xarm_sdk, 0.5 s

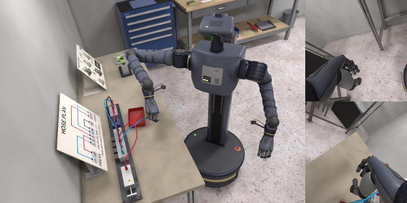R 432 -252 949, 15 -13 -98, 64 77 0, 11, tips 17 29 106, 17 66 108, 7 43 74, -10 40 66, -21 39 59. L 201 363 659, 0 0 -100, -100 -1 0, 15, tips 15 -32 124, 21 -62 125, 4 -62 126, -12 -63 122, -28 -65 109. Base. Camera 1201 335 1936, -61 -45 -66, -49 86 -13
right.set_servo_cartesian([431.9, -252.0, 949.0, -179.7, 11.8, 140.6])
right.set_gripper_position(96)
right.move_thumb(17.1, 28.8, 106.1)
right.move_index(17.3, 66.0, 108.3)
right.move_middle(6.5, 43.2, 73.8)
right.move_ring(-9.7, 40.3, 65.7)
right.move_little(-21.0, 38.6, 59.4)
left.set_servo_cartesian([200.8, 363.3, 659.1, 180.0, -0.1, -89.7])
left.set_gripper_position(133)
left.move_thumb(15.1, -31.7, 124.2)
left.move_index(21.0, -61.8, 125.5)
left.move_middle(4.1, -61.8, 125.6)
left.move_ring(-12.5, -62.8, 121.7)
left.move_little(-27.7, -64.9, 109.2)
base.move(0.0, 0.0, 0.0)

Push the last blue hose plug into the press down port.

right.set_servo_cartesian([334.2, -311.3, 945.2, -179.5, -5.0, 155.0])
right.set_gripper_position(100)
right.move_thumb(17.1, 28.8, 106.4)
right.move_index(16.9, 66.2, 108.4)
right.move_middle(6.5, 43.1, 73.9)
right.move_ring(-9.7, 40.4, 65.2)
right.move_little(-21.6, 38.8, 59.2)
left.set_servo_cartesian([200.8, 363.4, 659.0, 179.9, -0.1, -89.7])
left.set_gripper_position(135)
left.move_thumb(15.4, -31.1, 124.8)
left.move_index(21.0, -61.7, 125.5)
left.move_middle(4.1, -61.9, 125.7)
left.move_ring(-12.5, -63.0, 121.8)
left.move_little(-27.7, -65.2, 109.0)
